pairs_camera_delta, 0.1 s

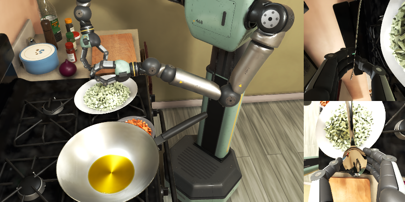R -255 -166 1265, 20 94 28, -98 22 -2, 57, tips 0 -39 145, 23 29 146, 0 36 147, -23 32 146. L -233 -107 1111, -99 15 -6, 11 90 42, 0, tips 0 8 144, 23 -6 146, 0 -6 146, -23 -7 146. Camera 840, -1 -75 -66

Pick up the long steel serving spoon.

R: position x=+0 y=+0 z=+0 rotation rx=+0.0 ry=+0.0 rz=+0.1 grip=+1 thumb thumb_x=+0 thumb_y=+0 thumb_z=-1 index index_x=+0 index_y=+1 index_z=+0 middle middle_x=+0 middle_y=+0 middle_z=+0 ring ring_x=+0 ring_y=+1 ring_z=+0 | L: position x=+0 y=+0 z=+0 rotation rx=+0.0 ry=+0.0 rz=-0.1 thumb thumb_x=+0 thumb_y=-27 thumb_z=-17 index index_x=+0 index_y=+14 index_z=-7 middle middle_x=+0 middle_y=+14 middle_z=-7 ring ring_x=+0 ring_y=+14 ring_z=-7
